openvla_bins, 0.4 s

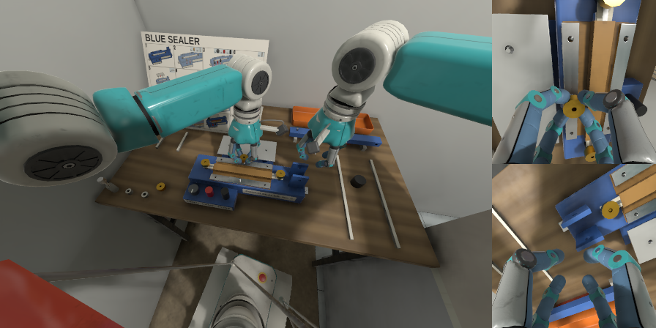R 169 -22 396, 3 57 82, -9 -82 57, 34, tips 0 -24 123, 24 0 123, 0 23 123, -23 0 123. L -5 -19 470, -4 70 72, 58 60 -55, 18, tips 0 15 123, 15 0 123, 0 -17 123, -16 0 123. Base. Head 20 55. Camera 456, 0 -57 -82

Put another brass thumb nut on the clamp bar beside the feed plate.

128 128 128 128 128 128 68 128 128 128 128 128 128 128 128 128 128 128 128 128 132 133 128 128 128 8 128 128 128 128 127 129 128 128 128 128 127 129 128 128 128 128 128
